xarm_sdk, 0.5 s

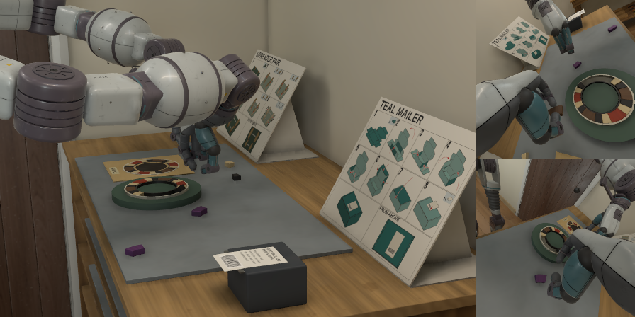R 716 -33 999, 0 -2 -100, -47 88 -1, 14, tips 24 34 133, 26 83 135, 9 54 93. L 703 201 996, -3 5 -100, -61 79 6, 7, tips 25 -37 133, 27 -74 136, 9 -55 81. Base. Camera 610 -1756 1506, 11 96 -27, 99 -12 -2
right.set_servo_cartesian([716.4, -33.1, 999.1, -179.2, -0.3, -151.7])
right.set_gripper_position(102)
right.move_thumb(23.6, 33.9, 133.2)
right.move_index(25.7, 82.9, 135.0)
right.move_middle(8.9, 54.3, 92.8)
left.set_servo_cartesian([702.7, 201.4, 996.1, 176.8, 0.1, -142.0])
left.set_gripper_position(48)
left.move_thumb(24.7, -37.4, 133.2)
left.move_index(27.1, -74.2, 135.8)
left.move_middle(8.9, -54.7, 81.1)
base.move(0.0, 0.0, 0.0)

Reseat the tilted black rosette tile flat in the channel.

right.set_servo_cartesian([704.4, 17.3, 990.8, -180.0, 0.1, -175.7])
right.set_gripper_position(101)
right.move_thumb(23.6, 33.8, 133.2)
right.move_index(25.7, 83.0, 135.0)
right.move_middle(8.9, 54.4, 92.3)
left.set_servo_cartesian([736.8, 305.2, 1008.7, 179.4, 0.1, -142.1])
left.set_gripper_position(0)
left.move_thumb(24.3, -40.9, 132.0)
left.move_index(26.7, -71.3, 134.0)
left.move_middle(8.9, -54.8, 81.1)
base.move(0.0, -0.1, 0.0)
